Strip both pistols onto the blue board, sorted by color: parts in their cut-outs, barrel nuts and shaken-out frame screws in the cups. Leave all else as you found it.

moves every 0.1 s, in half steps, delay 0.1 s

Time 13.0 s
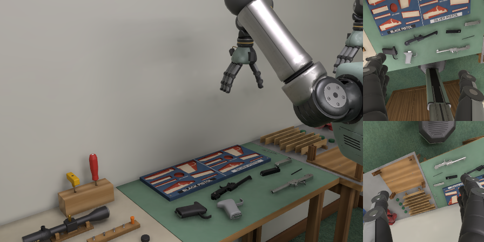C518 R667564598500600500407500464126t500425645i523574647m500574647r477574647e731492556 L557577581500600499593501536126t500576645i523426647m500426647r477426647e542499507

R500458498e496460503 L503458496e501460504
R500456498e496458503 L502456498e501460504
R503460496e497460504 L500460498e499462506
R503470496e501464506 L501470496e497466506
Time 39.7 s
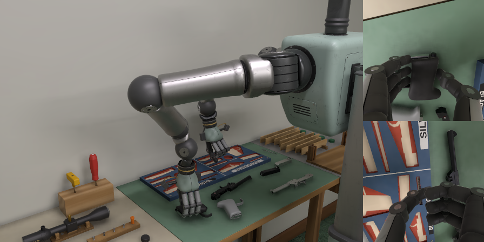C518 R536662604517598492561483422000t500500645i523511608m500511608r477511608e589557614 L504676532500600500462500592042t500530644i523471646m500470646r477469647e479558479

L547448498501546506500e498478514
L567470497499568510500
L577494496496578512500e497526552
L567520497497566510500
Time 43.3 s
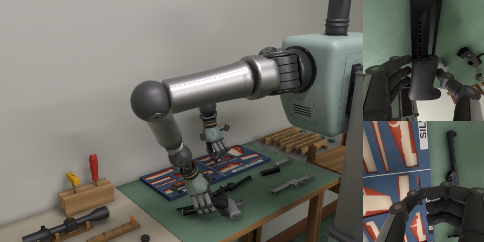C518 R536662604517598492560483422000t500500645i523511608m500511608r477511608e589557614 L525671530544587520512472595042t500530644i523471647m500470646r477469647e483558460

hold
hold
hold
L510496499
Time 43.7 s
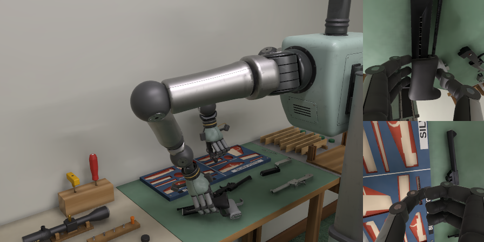C518 R536662604517598492561483422000t500500645i523511608m500511608r477511608e589557614 L526671529543588520512472595042t500530644i523471647m500470646r477469647e483558459

L516494498
L512494498
hold
hold
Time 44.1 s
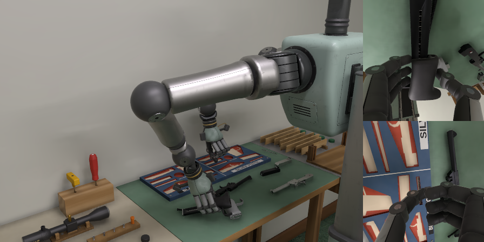C518 R536662604517598492560483422000t500500645i523511608m500511608r477511608e589557614 L528671529543588520512472595042t500530644i523471647m500470646r477469647e484558459

hold
L501498494496502501500
L500500486489504505500
L499504476481508508500
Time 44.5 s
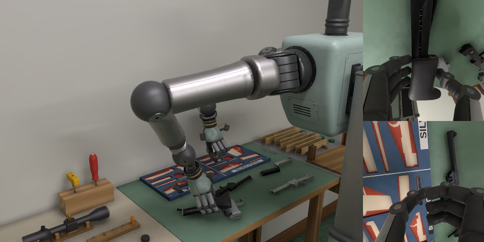C518 R536662604517598492560483422000t500500645i523511608m500511608r477511608e589557614 L527671528543588519513474596042t500530644i523471647m500470646r477469647e483558459

L498506466474510511500
L499506462470510512500
L505506462472510512500
L520502470483508510500
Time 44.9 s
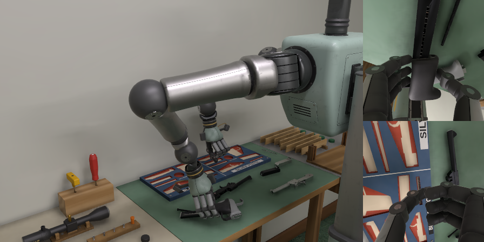C518 R536662604517598492561483422000t500500645i523511608m500511608r477511608e589557614 L526672521537593500520492598042t500530644i523471647m500470646r477469647e481558466

L535496480495502507500
L544492486499500506500
L546490488501500506500
L535492493
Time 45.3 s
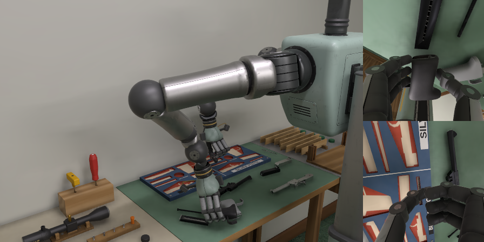C518 R536662604517598492561483422000t500500645i523511608m500511608r477511608e589557614 L532672516531595492524500597042t500530644i523471647m500470646r477469647e481560470

L523496497500500502500t500473491i500516496r500519495
hold
hold
hold
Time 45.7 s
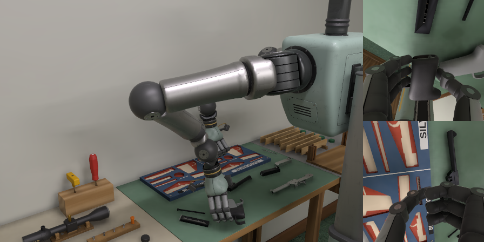C518 R536662604517598492560483422000t500500645i523511608m500511608r477511608e589557614 L537671515529596493524500597042t500530644i523471647m500470646r477469647e480561471

hold
R517494508501500504500 L504490501
R535490525503500506500 L501480508500496500500
R564480551505500511500 L493468537495478505500e493484525
